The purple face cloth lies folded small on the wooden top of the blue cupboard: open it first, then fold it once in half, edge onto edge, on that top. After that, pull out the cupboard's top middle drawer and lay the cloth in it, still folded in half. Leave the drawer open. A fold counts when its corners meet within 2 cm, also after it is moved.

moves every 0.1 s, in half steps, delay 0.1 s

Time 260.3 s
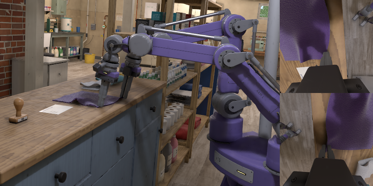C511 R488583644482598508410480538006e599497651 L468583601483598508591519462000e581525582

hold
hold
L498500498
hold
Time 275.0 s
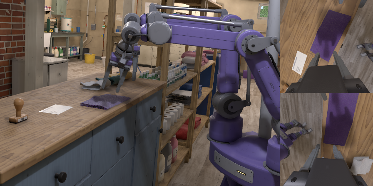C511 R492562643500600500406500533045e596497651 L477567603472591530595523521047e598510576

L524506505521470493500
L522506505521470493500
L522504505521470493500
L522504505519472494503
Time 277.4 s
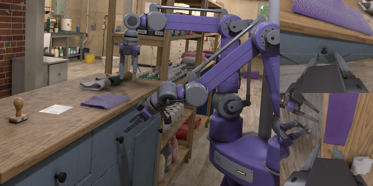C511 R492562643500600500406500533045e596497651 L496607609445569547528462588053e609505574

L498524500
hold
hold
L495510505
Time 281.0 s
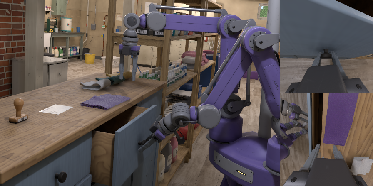C511 R491563643500600500406500533045e595497651 L511626610447572545524463590032e603508575

L601490473503500503500
L597490476504502507500
L587492478503504512500
L563494488503506512500
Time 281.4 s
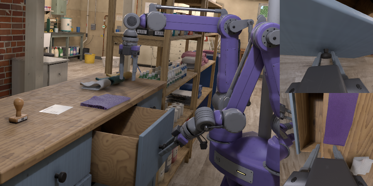C511 R491562643500600500406500533045e595497651 L534626602445570545525462589032e611504572

L530494497
L509494504
hold
hold
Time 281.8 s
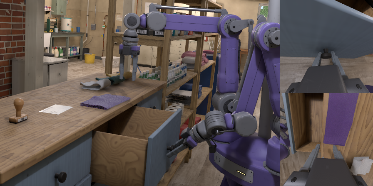C511 R491563643500600500406500533045e595497651 L539626601443567547527462588032e612503571

L504494507
L502500502500500500500
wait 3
L500500500
hold
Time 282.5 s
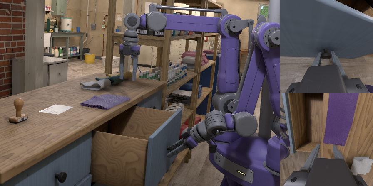C511 R491563643500600500406500533045e595497651 L539626601443567547527462588032e612504571

hold
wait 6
L500498502500500500510
L501496504500502502503
L502494508500502502509
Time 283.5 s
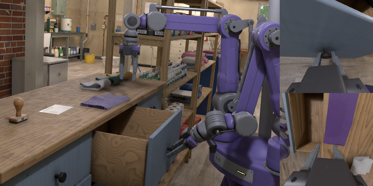C511 R492562643500600500406500533045e595497651 L539626601443567547527462588032e612503571

L501492506
L501494504500502500505
L502494502
L500494500
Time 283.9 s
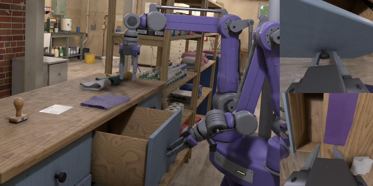C511 R492562643500600500406500533045e595497651 L540625602443567547528462588043e613503571

L500494500
L502490502498500498503
L504482501491498490500
L504472499487494480500
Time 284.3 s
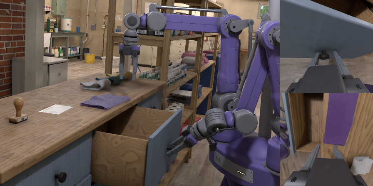C511 R491562643500600500406500533045e595497651 L540623601443568547528462588046e616502571

L508456500484492475500
L509434502482492473500
L506406507484494477500
L505392511487494480500
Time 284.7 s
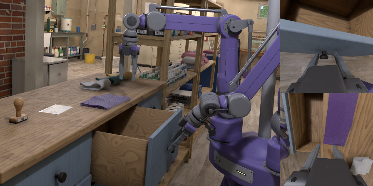C511 R491563642500600500406500533045e595497651 L540616600455582535518470594048e637497572

L499394504488494482500
L490394500488496482500
L480398501488496484500
L474412502489502488500
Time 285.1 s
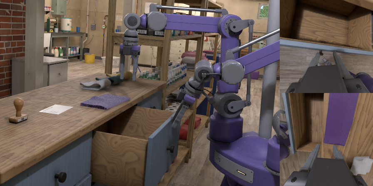C511 R492562643500600500406500533045e595497651 L541596601466591526511477597046e654497570

L472442502490518494503
L469468501492530500500
L463480500491536504500
L461484499491536504500
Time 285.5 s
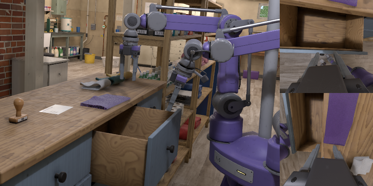C511 R492563643500600500406500533045e595497651 L534580602476595520521485597049e649497570

L459486499490536502500
L457486500490536502500
L457488500491536504500
L457488500491536504497
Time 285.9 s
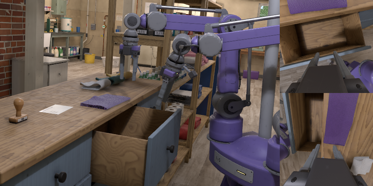C511 R492562643500600500406500533045e596497651 L527576601479596520544491590049e639497572

L457486500490536502500
L457488502490536502500
L457488502491536504500
L457488500491536504500
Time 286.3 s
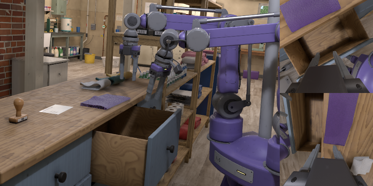C511 R492562643500600500406500533045e596497651 L517574601482597518567498575046e629498574

L459486499490536502500
L457486500490536502500
L457488500491536504500
L456488498491536504500
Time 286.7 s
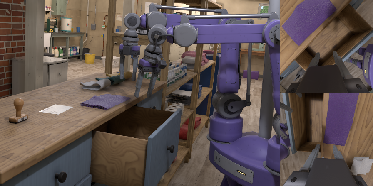C511 R492562643500600500406500533045e596497651 L507571601485598515586505550046e619501575

L456488498490536502500
L457488500490536502500
L457488500491536504500
L457486500491536504500
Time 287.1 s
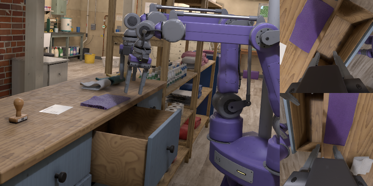C511 R492562643500600500406500533045e596497651 L498568601487598512596509528046e608505577

L457486500490536502500
L457488500492534502500
L456488498493534504500
L456488498491536504500
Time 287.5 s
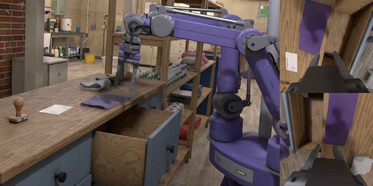C511 R492562643500600500406500533045e596497651 L489565600488599509599512500046e597511579

L457488500491534504500
L463490500493530504497
L475492499494522501497
L485496499496512501497
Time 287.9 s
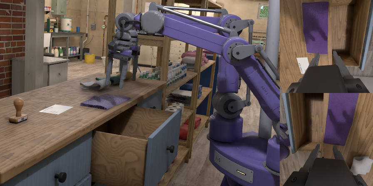C511 R492562643500600500406500533045e596497651 L479562600488599506595513471046e587519582

L494498499
hold
hold
hold
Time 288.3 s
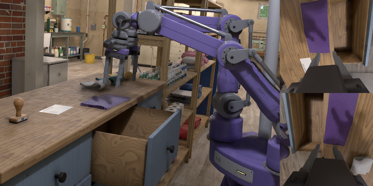C511 R492562643500600500406500533045e595497651 L477562600488599504593513466043e584523582

hold
R500512498 L498512500
R500528498503500503500 L496528499500500498500
R499552496504498507500 L493550495499498494500
R500568492502496510500 L490568494498496492500
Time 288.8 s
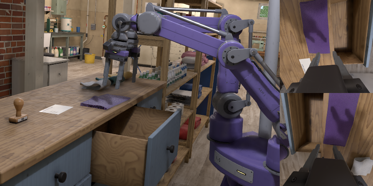C511 R491565643499600501406499533045e596497651 L477565600488599504593513466043e584522582

R500568492502496508500 L491568496498496492500
R499556496503498505500 L493556497
R500540498 L496540499498498498500
R502526498500500502500 L500526500
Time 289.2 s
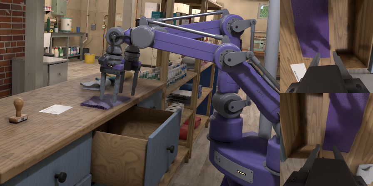C511 R491579641493600503405493531045e597497651 L475578599493600503594508468043e582525582

R506516499 L512516497500500502500
R510510498501500504500 L525512492503500503500
R513508495505500515500 L526508490505500513500
R515508495508500525500 L523506491508500525500
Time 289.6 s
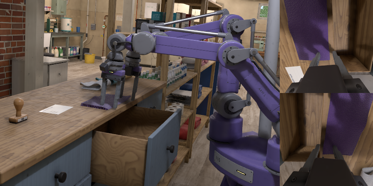C511 R492583641492600503405491531045e598497651 L476583598492600503595508469043e585521581

R517508494509500531500 L521506493509500531500
R516508496511500532500 L517506494511500532500
R512508497512500534500 L513506495512500534500
R509508496512500534500 L513506495512500534500
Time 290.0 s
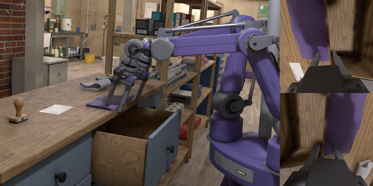C511 R495585640470595510410468529045e612497654 L481584597471595510590531470043e602508577

R509508496512500534500 L512506497512500534500
R510508498512500534500 L509506496510500535500
R510508498510500535500 L507506496509500533500
R510506498509500531500 L508506498511500530500
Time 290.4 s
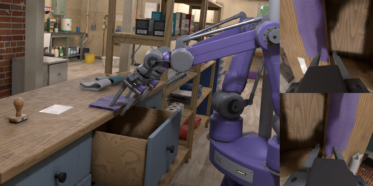C511 R497586639449584517420446526046e622499659 L484585596450585517580553473043e615502575

R507504496507500523500 L506504499507500523500
R503502497505500515489 L503502497505500513491
L500500498503500505500
R498498500500500502482 L498498500500500502481
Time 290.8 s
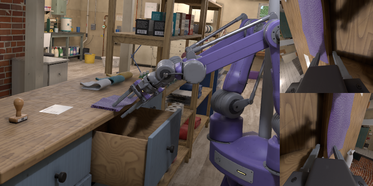C511 R499587639432570522433429521042e625500664 L485586595433571522567570477043e620500574

R496498501 L495494503
R497498503499500496474 L495496503500500498475
R493496504 L492494502
R495498503 L492494502
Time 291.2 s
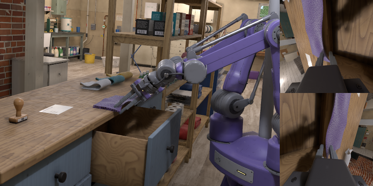C511 R498585639431568523435427521013e626500664 L485585596432570522566572478012e621500574

R492498502 L490494502
R492494502 L490492502
R495494503 L494492501
R497496503 L496492501
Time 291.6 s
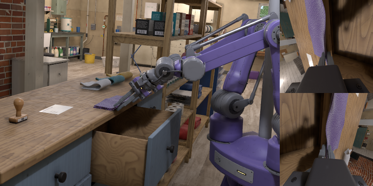C511 R497584639431569522434428521007e626500664 L484583596432570522567571478006e620500574

hold
R498500500
R498500500
hold
R500500500 L500500500
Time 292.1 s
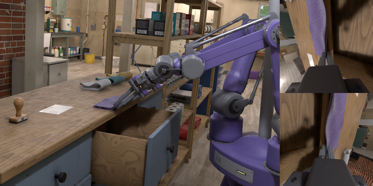C511 R497582639432570522434428521007e626500663 L483582596433571522567571478006e620500574

R504492499499500496500 L506490499499500496500
R512478497496500491500 L512478497496500491500
R525462492494500483500 L525462492494500483500
R536450486492500475500 L538450485493500477500
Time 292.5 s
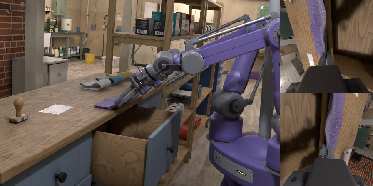C511 R498579639436574521430432522006e628501664 L485579596436574520570567476006e622500574

R544456478491500471500 L546456477492500473500
R547474473489500470500 L547474473491500469500
R541506472489500472500 L539506475491500469500
R530536479492500473500 L530534481489500472500
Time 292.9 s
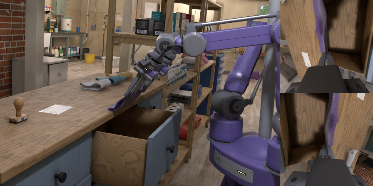C511 R508571634452587515418450526006e632502666 L495571591453587516583549473005e626499573

R514560489493500477500 L514560491493500479500
R500570498494500483500 L502570498495500485500
R494558501495500489500 L496558501495500489500
R497536503499500494500 L496538501498500492500
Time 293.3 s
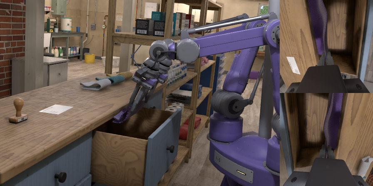C511 R510584632466593511411464528006e626500662 L497583589466593511589536470005e620500574

R500516502 L498518500
R502504500500500498500
hold
R500500500
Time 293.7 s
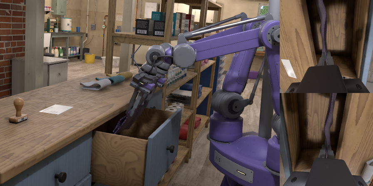C511 R510587632467594511411465529006e623499661 L497587589468594511589534470005e616502574

hold
hold
R500500500
hold
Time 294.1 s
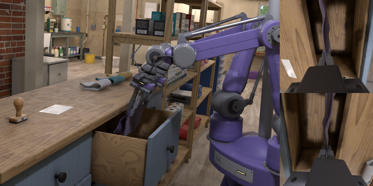C511 R510587632467594511411466529006e623499661 L497587589468594511589534470005e617502574

hold
hold
hold
hold
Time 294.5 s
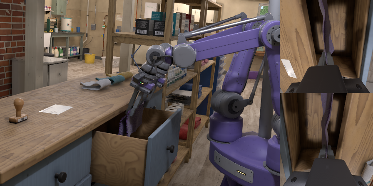C511 R510587632467594511411466529006e623499661 L497587589468594511589534470005e617502574

hold
hold
hold
hold
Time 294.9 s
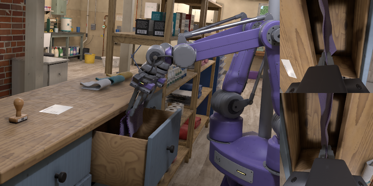C511 R510587632467594511411466529006e623499661 L497587589468594511589534470005e617502574

hold
hold
hold
hold
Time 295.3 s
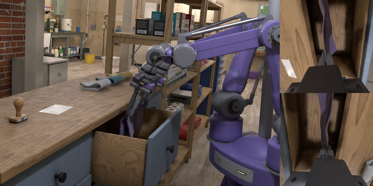C511 R510587632467594511411466529006e623499661 L497587589468594511589534470005e617502574

hold
hold
hold
hold
